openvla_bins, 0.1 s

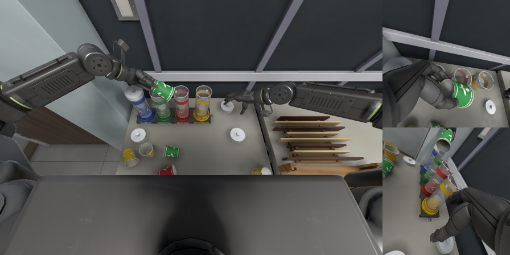R 198 -92 593, -15 40 90, -82 -56 12, 75, tips 13 -5 104, 18 83 105, 3 83 105, -10 84 102, -24 83 88. L -144 -173 513, 81 41 43, 22 47 -86, 41, tips 13 -9 105, 18 -62 105, 3 -63 105, -10 -58 102, -23 -59 92. Base. Head 0 63. Camera 648, 0 -45 -89

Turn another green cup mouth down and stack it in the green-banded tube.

131 130 135 126 135 128 238 128 128 128 128 128 128 128 128 128 128 128 128 128 128 128 126 121 128 132 119 136 83 128 128 128 128 128 128 128 128 128 128 128 127 128 128 128 128 128 128 128 128
